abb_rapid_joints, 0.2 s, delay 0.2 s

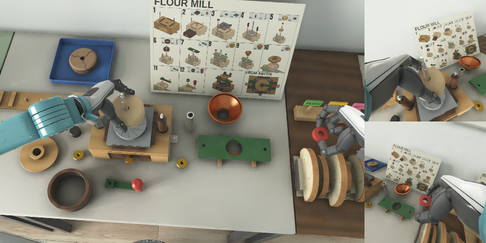R joints 60 99 -65 109 114 -40 10, 409 -414 258, -1 47 -88, 100 -1 -1, 18, tips 17 23 106, 17 68 108, 7 45 65. L joints 51 33 -61 115 32 -68 79, 481 33 180, 1 -48 -88, -100 0 -1, 85, tips 15 4 125, 23 -97 127, 6 -95 126. Torso joints 408. Base. Camera 119 -123 918, 42 1 -91, 6 -100 2
T_ROB_R: MoveAbsJ [59.6,99.0,-64.8,109.3,114.3,-40.0,9.6], vmax, fine, tool0;
T_ROB_R: g_MoveTo 18.3;
T_ROB_R: Set_thumb [16.8,22.9,106.4];
T_ROB_R: Set_index [17.1,67.6,107.7];
T_ROB_R: Set_middle [6.5,44.7,64.9];
T_ROB_L: MoveAbsJ [51.4,32.8,-60.7,114.6,31.9,-68.4,79.5], vmax, fine, tool0;
T_ROB_L: g_MoveTo 85.2;
T_ROB_L: Set_thumb [15.4,4.0,125.2];
T_ROB_L: Set_index [23.2,-97.2,126.9];
T_ROB_L: Set_middle [5.9,-95.1,125.8];
Set_torso [407.7];
Set_base [0.0,0.0,0.0];

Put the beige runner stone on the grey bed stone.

T_ROB_R: MoveAbsJ [59.6,99.1,-64.9,109.3,114.3,-40.0,9.5], vmax, fine, tool0;
T_ROB_R: g_MoveTo 14.7;
T_ROB_R: Set_thumb [16.2,24.1,105.6];
T_ROB_R: Set_index [18.1,63.8,106.9];
T_ROB_R: Set_middle [6.5,44.7,65.0];
T_ROB_L: MoveAbsJ [46.4,32.5,-63.0,110.1,26.4,-61.3,79.3], vmax, fine, tool0;
T_ROB_L: g_MoveTo 70.2;
T_ROB_L: Set_thumb [16.5,-18.4,127.3];
T_ROB_L: Set_index [23.2,-88.2,128.7];
T_ROB_L: Set_middle [6.1,-80.5,125.3];
